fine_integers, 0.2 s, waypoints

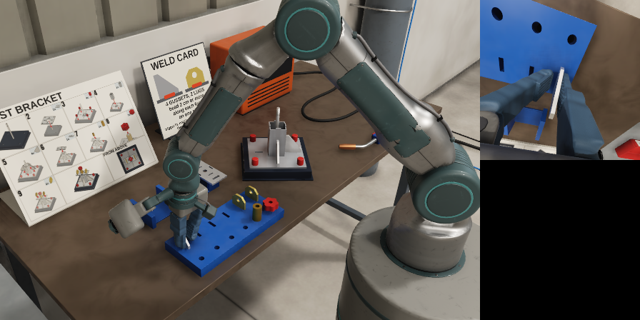R 375 413 860, 9 3 -100, -29 96 0, 14. Base. Camera -409 708 1640, 72 -42 -55, -49 -87 1
37467,41299,86032,-4510,30108,241,1399,0,0,0

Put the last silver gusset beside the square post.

37459,41287,86032,-4503,30112,238,0,75,-66,0
